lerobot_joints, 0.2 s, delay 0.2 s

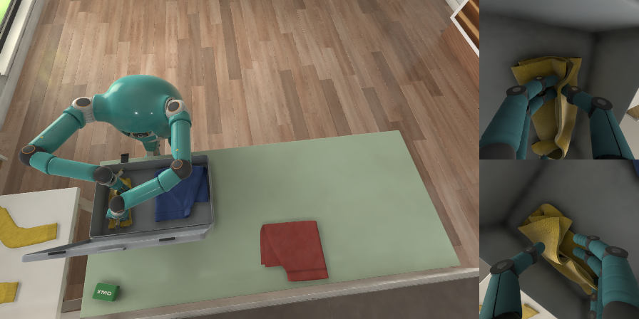R joints 132 49 -87 106 109 -90 24, 437 -59 86, -9 -15 -98, 50 85 -17, 43, tips 0 -31 146, 12 30 147, -12 30 146. L joints 122 43 -85 81 -75 59 -19, 587 -52 50, 8 -41 -91, 15 -90 42, 0, tips 0 8 143, 12 -10 146, -12 -9 145. Torso joints 341. Base. Camera 804 560 1269, -42 -1 -91, -3 100 0
{"right_j1.pos": 131.7, "right_j2.pos": 49.1, "right_j3.pos": -87.3, "right_j4.pos": 105.9, "right_j5.pos": 108.9, "right_j6.pos": -90.2, "right_j7.pos": 23.7, "right_grip.pos": 34, "right_thumb_x.pos": 0.0, "right_thumb_y.pos": -30.8, "right_thumb_z.pos": 145.5, "right_index_x.pos": 11.5, "right_index_y.pos": 29.7, "right_index_z.pos": 146.8, "right_middle_x.pos": -11.5, "right_middle_y.pos": 29.7, "right_middle_z.pos": 146.4, "left_j1.pos": 121.7, "left_j2.pos": 43.2, "left_j3.pos": -85.3, "left_j4.pos": 81.3, "left_j5.pos": -74.8, "left_j6.pos": 59.1, "left_j7.pos": -19.0, "left_grip.pos": 0, "left_thumb_x.pos": 0.0, "left_thumb_y.pos": 8.0, "left_thumb_z.pos": 143.2, "left_index_x.pos": 11.5, "left_index_y.pos": -9.6, "left_index_z.pos": 145.5, "left_middle_x.pos": -11.5, "left_middle_y.pos": -8.5, "left_middle_z.pos": 144.9, "t1.pos": 341.1, "forward.pos": 0.0, "left.pos": 0.0, "turn_left.pos": 0.0}

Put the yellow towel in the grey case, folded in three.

{"right_j1.pos": 129.8, "right_j2.pos": 49.5, "right_j3.pos": -88.4, "right_j4.pos": 105.0, "right_j5.pos": 108.0, "right_j6.pos": -88.2, "right_j7.pos": 30.9, "right_grip.pos": 35, "right_thumb_x.pos": 0.0, "right_thumb_y.pos": -30.4, "right_thumb_z.pos": 145.5, "right_index_x.pos": 11.5, "right_index_y.pos": 30.0, "right_index_z.pos": 146.8, "right_middle_x.pos": -11.5, "right_middle_y.pos": 29.8, "right_middle_z.pos": 146.4, "left_j1.pos": 121.7, "left_j2.pos": 43.2, "left_j3.pos": -85.3, "left_j4.pos": 81.4, "left_j5.pos": -74.8, "left_j6.pos": 59.1, "left_j7.pos": -19.0, "left_grip.pos": 0, "left_thumb_x.pos": 0.0, "left_thumb_y.pos": -13.7, "left_thumb_z.pos": 130.6, "left_index_x.pos": 11.5, "left_index_y.pos": 9.6, "left_index_z.pos": 136.4, "left_middle_x.pos": -11.5, "left_middle_y.pos": 8.5, "left_middle_z.pos": 136.4, "t1.pos": 341.1, "forward.pos": 0.0, "left.pos": 0.0, "turn_left.pos": 0.0}
